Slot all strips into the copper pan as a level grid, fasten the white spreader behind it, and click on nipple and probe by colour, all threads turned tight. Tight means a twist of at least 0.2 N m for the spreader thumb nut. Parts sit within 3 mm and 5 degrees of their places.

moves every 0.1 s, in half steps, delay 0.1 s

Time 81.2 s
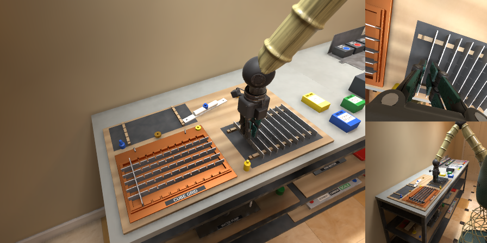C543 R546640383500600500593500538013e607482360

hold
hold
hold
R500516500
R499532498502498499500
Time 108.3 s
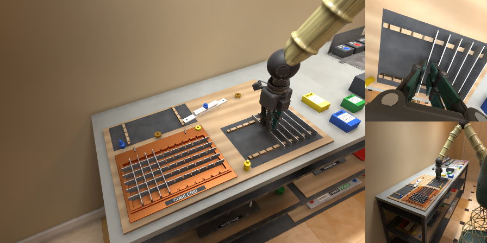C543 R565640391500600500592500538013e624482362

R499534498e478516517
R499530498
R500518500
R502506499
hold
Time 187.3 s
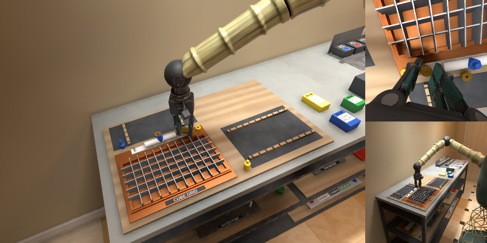C543 R489645396501600500400501500029e593527392

R500500500500482500500
hold
R500500500500502500489
hold
hold
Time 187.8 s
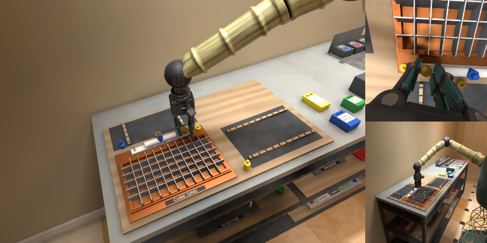C543 R489645397501600500401501485026e594529393

R502498499500500500500
R502498499500510500500e504502502
R502498499500548500500e495490494
R502498499500586500500
R500498497500604500500e479464476
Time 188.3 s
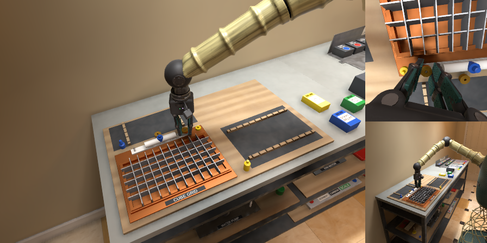C543 R489645396500600500402500519023e593527392

R499498498502610499500
R499498498502610499500e472460471
R499498498500610500500
R499498498500610500500
R499498498499612498500e463460460
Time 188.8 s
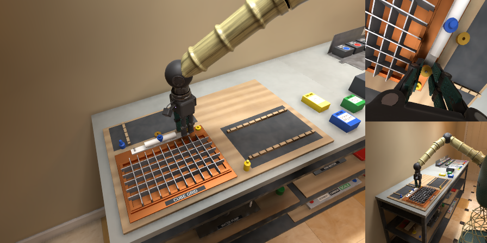C543 R489645396500600500457500590023e588519386

R499498498500610497500
R499498498502610499500e460462456
R499498498502610499500
R499500498500610500500
R498500497500610500500
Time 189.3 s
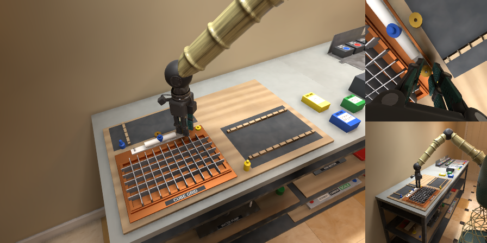C543 R489645397500600500557500582023e577508374

R498500497502608499500e450470443
R498500497502608499500
R498500497500610500500
R498500497500610500500
R498500497500608500500e448486441
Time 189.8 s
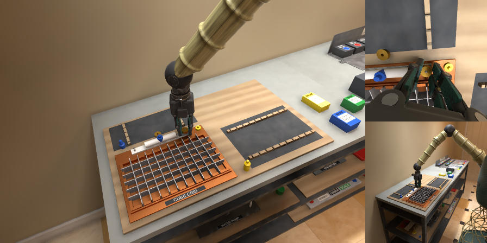C543 R490645397500600500598500481023e560499356

R498500497499608498500
R498500497499610498500
R496500495500610500500e446498438
R496500495502610499500
R496500495499608498500
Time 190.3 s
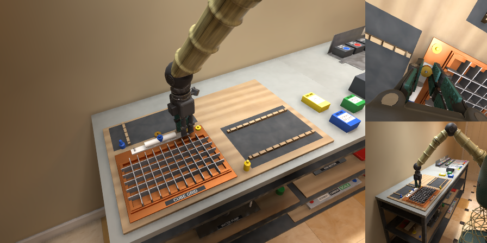C543 R490645397500600500543500410023e549497343

R496502495499608498500e448510441
R496502495500610500500
R496502495500602500500
R496502495500562500500
R496502495500522500500
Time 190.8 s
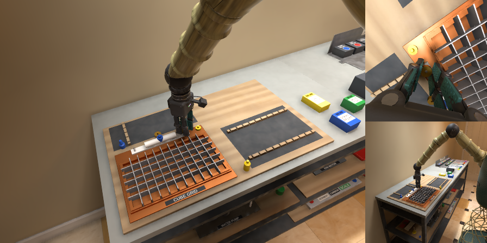C543 R490645397500600500447500415023e534501325

hold
hold
R496502495500498500510
R496502495500498500506
hold
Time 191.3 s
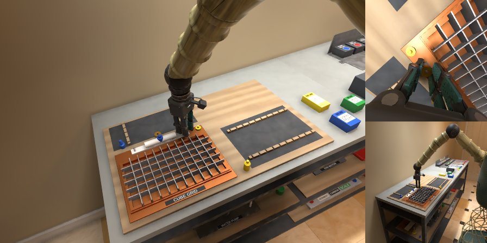C543 R489645397500600500445501416027e533501325

hold
R500500497499490498500
R500500497499456498500
R499500498500418500500e544484552
R500500500498400501500
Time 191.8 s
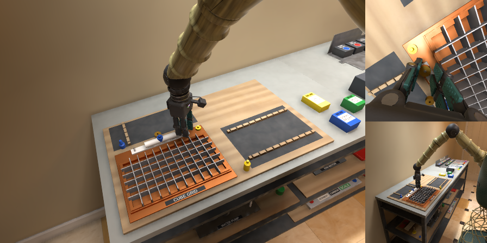C543 R489645396501600501474501403030e537500330

R500500500498396501500
R499500498498396501500
R499498498500398500500
R501498502500398500500e552498559
R501498502500398500500
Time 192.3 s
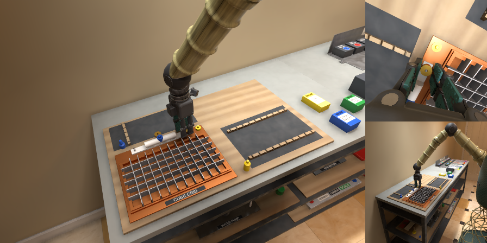C543 R489645396501600500559500419029e548498342

R500500500498400501500
R499500498498398501500
R500500500500398500500e552514559
R503498500500400500500
R502498499500400500500
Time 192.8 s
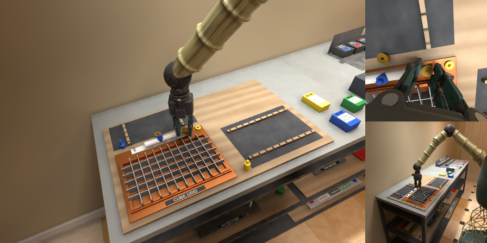C543 R489645396501600500600499503029e562500357

R500500500500398500500e546524555
R500500500500398500500
R501500502500398500500
R500500500500398500500e545534551
R500500497500398500500
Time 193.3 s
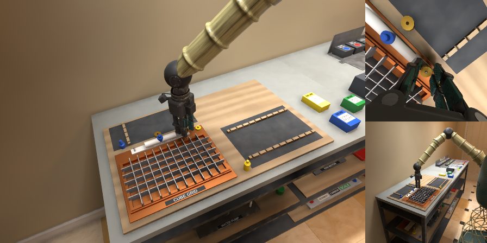C543 R489645396501600500545499589029e577508374

R500500500500400500500
R500500500500400500500e538538541
R502500499500398500500
R502500499500398500500
R500500500500398500500e530540535
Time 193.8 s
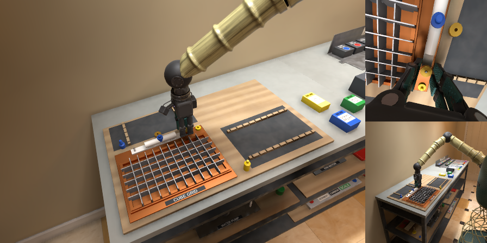C543 R489645396501600501452500588029e587518385

R499500498500398500500
R500500500499398498500
R500500500499398498500e524538527
R499500498498400501500
R502500499498406501500
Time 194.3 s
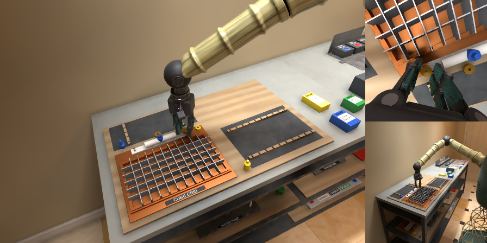C543 R489645396501600500401501510029e594528392

R502500499500442500500
R499500498500480500500
hold
R500500500500500500489
hold
